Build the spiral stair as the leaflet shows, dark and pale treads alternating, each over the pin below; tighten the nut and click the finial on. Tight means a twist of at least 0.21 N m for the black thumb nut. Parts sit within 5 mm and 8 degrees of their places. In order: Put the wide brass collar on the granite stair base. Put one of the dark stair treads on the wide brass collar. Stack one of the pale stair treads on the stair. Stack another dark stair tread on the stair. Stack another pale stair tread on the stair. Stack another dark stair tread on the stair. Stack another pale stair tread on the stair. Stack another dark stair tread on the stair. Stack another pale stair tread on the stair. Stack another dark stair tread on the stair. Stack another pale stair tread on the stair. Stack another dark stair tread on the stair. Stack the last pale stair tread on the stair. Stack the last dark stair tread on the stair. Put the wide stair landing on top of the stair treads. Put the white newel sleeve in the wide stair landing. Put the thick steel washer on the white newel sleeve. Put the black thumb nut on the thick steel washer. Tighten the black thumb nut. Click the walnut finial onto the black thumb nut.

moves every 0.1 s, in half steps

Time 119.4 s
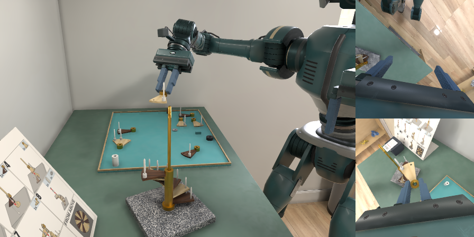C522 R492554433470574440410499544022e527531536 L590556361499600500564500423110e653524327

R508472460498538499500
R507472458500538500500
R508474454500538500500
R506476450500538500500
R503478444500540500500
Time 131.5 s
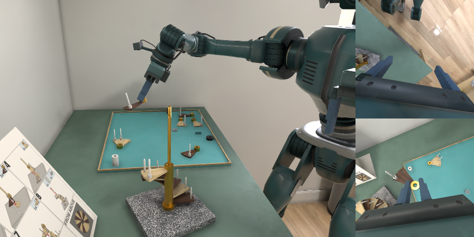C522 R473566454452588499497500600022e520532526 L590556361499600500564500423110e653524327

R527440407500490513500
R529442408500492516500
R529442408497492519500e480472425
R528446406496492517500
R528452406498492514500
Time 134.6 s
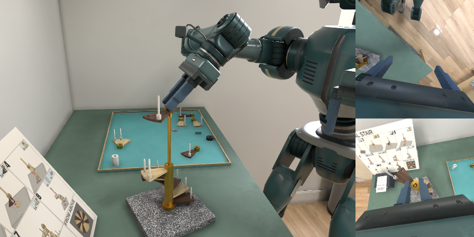C522 R497552392436574483475501597022e515525473 L590556361499600500564500423110e653524327

R500548500
R500560500
R498568499e498524506
R498570499
R497560500
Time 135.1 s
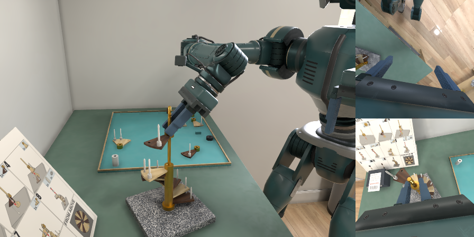C522 R497569392435574483475501597022e515532474 L591556361499600500564500423110e653524327

R497548500
R497532500
R497526500
R498524499
R497526500
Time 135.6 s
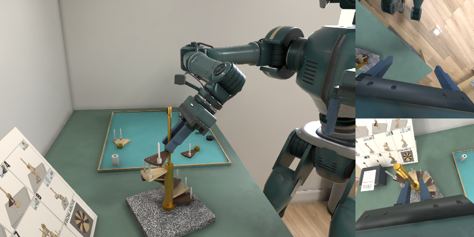C522 R497578392436574483475501597022e515537474 L591556361499600500564500423110e653524327

R497532500
R497536500
R497534500
R497526500
hold
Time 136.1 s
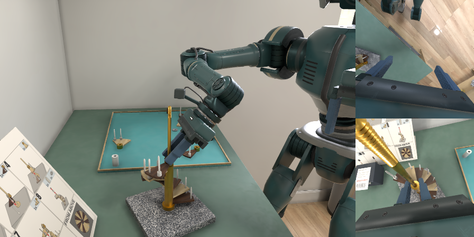C522 R497586392436574482475501597022e515541474 L591556361499600500564500423110e653524327

R497506500
hold
hold
R497504500502500501514
R497504500502500501513
hold
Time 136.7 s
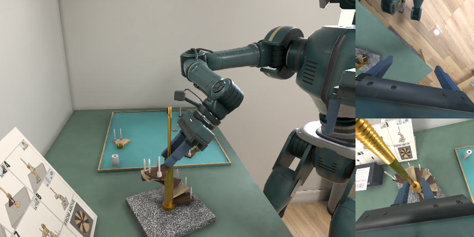C522 R496587392435574483475500597035e515541474 L590556361499600500564500423110e653524327

hold
hold
hold
R520478504500490500500
R542454512500478500500
R552440526500470497500
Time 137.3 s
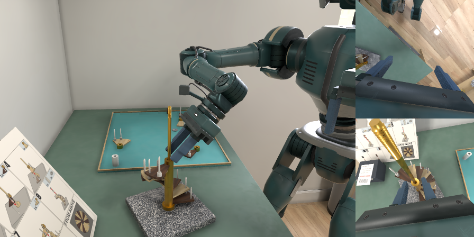C522 R501582393437574478467500594035e514539477 L590556361499600500564500423110e653524327

R549438542502466494500
R532454567507468492500
R514472588508470488500
R495494598509476487500e508486626
R479508604509482487500e521492623
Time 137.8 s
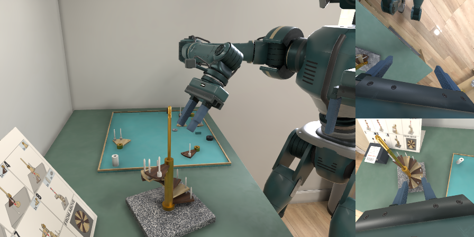C522 R508572412451580465442500581035e513533503 L590556361499600500564501423110e653524327

R474514604510484485500e530496618
R472516603512484486500e538498612
R472514603512484486500e545498604
R474516604512484486500e551500594
R477516604511484491500e555498587
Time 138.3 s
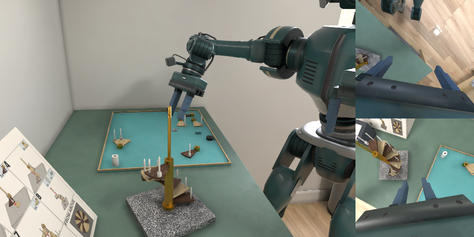C522 R500576441467589467430500572035e525533533 L590556361499600500564501423110e653524327

R481518605509486492500
R485518606509486492500
R487518605508484494500
R489520604507484495500
R494520605505484497500
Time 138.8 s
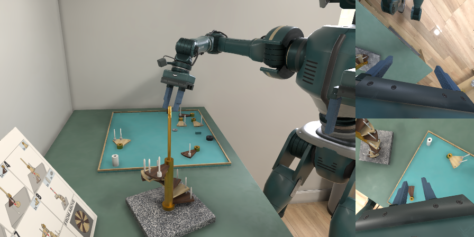C522 R496581470477593470421500561035e543531553 L590556361499600500564501423110e653524327

R499520605503484497500e572498548
R502522605501484498500e576502544
R504522603500484500500
R506522603500486500500
R511524604500486500500
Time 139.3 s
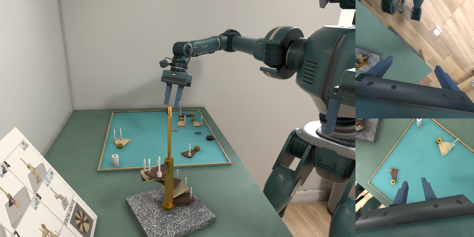C522 R497587498483593468413500549035e563530565 L590556361499600500564501423110e653524327

R512524603499484502500
R515524602497484503500e562510517
R518524602495486503500
R519524601492486503500
R520524599493486502500
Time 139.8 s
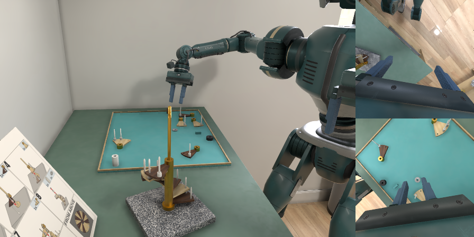C522 R501593527485591461407500536035e580532569 L590556361499600500564500423110e653524327

R520524599495484503500e534520503
R520524599495484503500e523526501
R520526599493486502500
R520526596493486502500
R517520581493488502500
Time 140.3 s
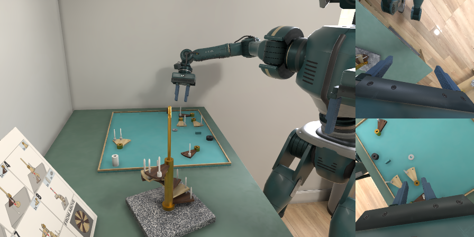C522 R507600554489588453403500523035e585538569 L590556361499600500564500423110e653524327

R512514563496490502500
R507508535
hold
hold
R498524487
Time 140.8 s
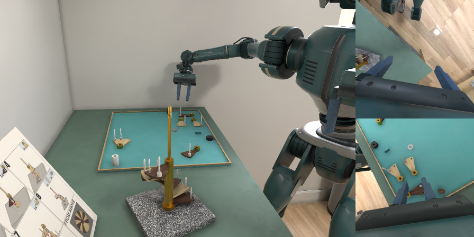C522 R508602563490587451402500519035e584539569 L590556361499600500564500423110e653524327

R495550475
R493562465e493526496
R494566464e491530495
R495556466
R495544475
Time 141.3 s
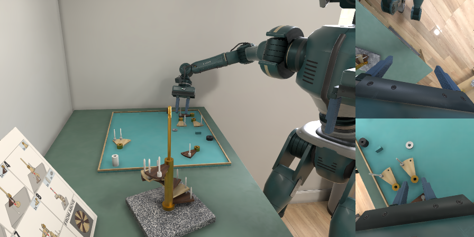C522 R507618554490587451402500519035e581545568 L590556361499600500564500423110e653524327

R496530483
R499520489
R500512494
hold
hold
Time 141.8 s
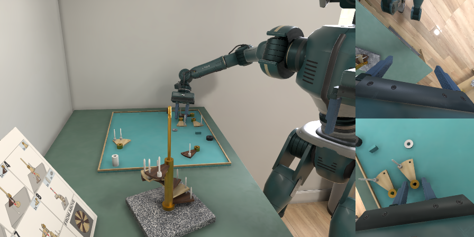C522 R506623551490587451402500519035e580546567 L590556361499600500564500423110e653524327

hold
R500498500500500500465
hold
R500500500
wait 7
R500502500
hold
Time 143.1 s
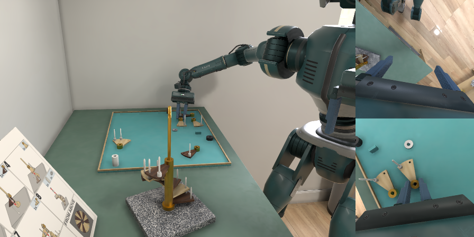C522 R506623551490587451402500519022e580546567 L590556361499600500564500423110e653524327

hold
R500470500
R500438497
R500420479497500500500e519476506
R497416455494500500500e517482504
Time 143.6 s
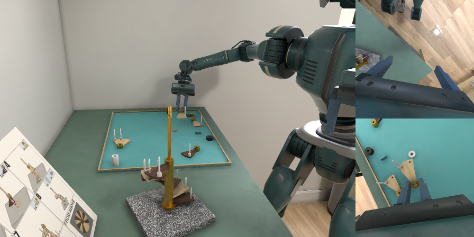C522 R506609548490586450402499519022e583542568 L590556361499600500564500423110e653524327

R495428429494500500500
R495444411492500501500
R493452401490502502500
R492454398490502502500
R494454400490500502500e487498500
